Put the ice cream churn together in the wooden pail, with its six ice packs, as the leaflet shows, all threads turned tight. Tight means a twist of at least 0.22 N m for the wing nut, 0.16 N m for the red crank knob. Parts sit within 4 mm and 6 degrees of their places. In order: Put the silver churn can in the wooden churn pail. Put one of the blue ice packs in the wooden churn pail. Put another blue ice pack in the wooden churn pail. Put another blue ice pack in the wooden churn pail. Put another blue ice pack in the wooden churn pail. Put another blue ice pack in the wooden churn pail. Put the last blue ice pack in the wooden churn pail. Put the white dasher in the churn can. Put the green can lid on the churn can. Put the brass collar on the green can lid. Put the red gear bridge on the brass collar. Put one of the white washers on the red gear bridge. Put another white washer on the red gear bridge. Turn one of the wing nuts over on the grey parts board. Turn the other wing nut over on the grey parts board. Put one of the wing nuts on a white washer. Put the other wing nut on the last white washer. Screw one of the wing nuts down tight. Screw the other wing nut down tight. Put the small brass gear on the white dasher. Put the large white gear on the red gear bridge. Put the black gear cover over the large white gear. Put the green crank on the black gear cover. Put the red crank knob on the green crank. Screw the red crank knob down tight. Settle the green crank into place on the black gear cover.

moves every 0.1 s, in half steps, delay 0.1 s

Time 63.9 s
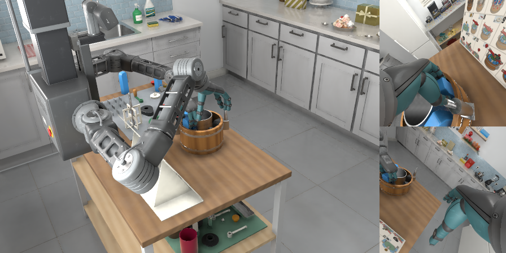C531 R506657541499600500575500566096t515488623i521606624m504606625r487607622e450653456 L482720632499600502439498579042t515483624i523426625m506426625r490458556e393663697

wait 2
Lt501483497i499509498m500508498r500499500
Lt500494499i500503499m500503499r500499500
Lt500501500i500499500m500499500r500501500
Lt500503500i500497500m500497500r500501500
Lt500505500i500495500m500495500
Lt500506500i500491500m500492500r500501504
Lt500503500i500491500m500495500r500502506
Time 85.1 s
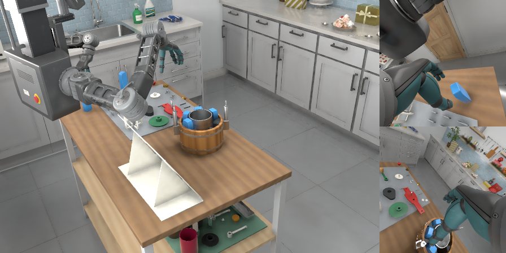C531 R464657654499600500555500584096t515488623i521606624m504606625r487607622e433654558 L334707746500600501543499590064t515493624i524414625m507414625r490459566e261664777

L494528500
hold
hold
hold
hold
hold
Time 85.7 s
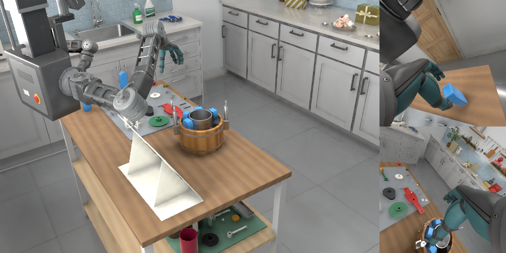C531 R464657654499600500555500584096t515488623i521606624m504606625r487607622e433654558 L331714745500600501548499588064t515493624i524414625m507414625r490459566e259666777

L502516499500498500500
L502532499500496500500
L500538500
L500538500
L500532500
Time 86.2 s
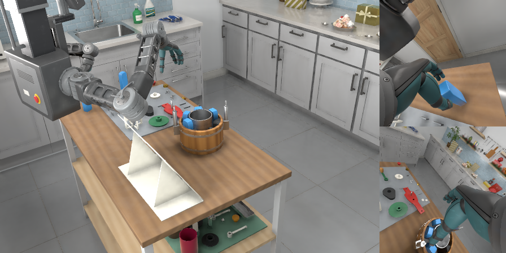C531 R464657654499600500555500584096t515488623i521606624m504606625r487607622e433654558 L331721745500600501546499589064t515493624i524414625m507414625r490459566e259668776

L500522500
L499512498
hold
L500500500
hold
Lt500494500i500505500m500505500
hold
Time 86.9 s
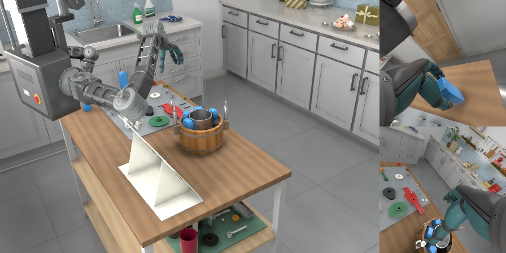C531 R464657654499600500555500584096t515488623i521606624m504606625r487607622e433654558 L331724745500600501546499589064t515493624i524414625m507414625r490459566e259669776

Li500505500m500505500
Lt500496500i500505500m500505500
Lt500496500i500505500m500505500
Lt500496500i500505500m500505500
Lt500496500i500505500m500505500
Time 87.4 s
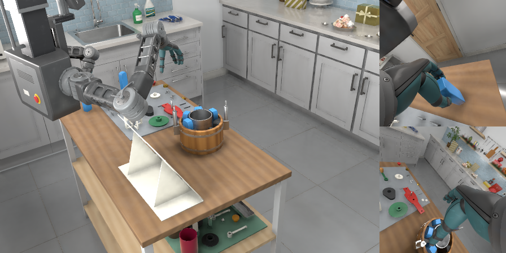C531 R464657654499600500555500584096t515488623i521606624m504606625r487607622e433654558 L331724745500600501546499589049t515486624i523422625m507421626r490459566e259669776

Lt500496500i500505500m500505500
Lt500501500i500501500m500501500
Lt501492499i500503500m500503499
Lt501483497i499507498m499507497r500500497
Lt502477496i499510498m499510497
Lr500500497
Lt501478495i499511498m500511497r500500497
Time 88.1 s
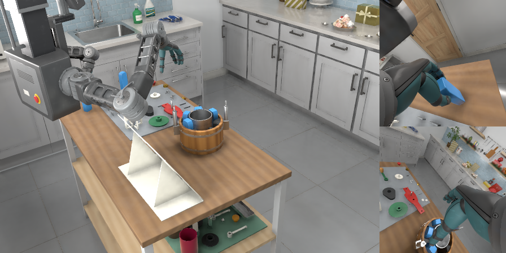C531 R464657654499600500555500584096t515488623i521606624m504606625r487607622e433654558 L331724745500600501546499589042t515482624i523426625m506426625r490459563e259669776

hold
Lr500500497
hold
L500498500r500499497
L500490500
L500482500
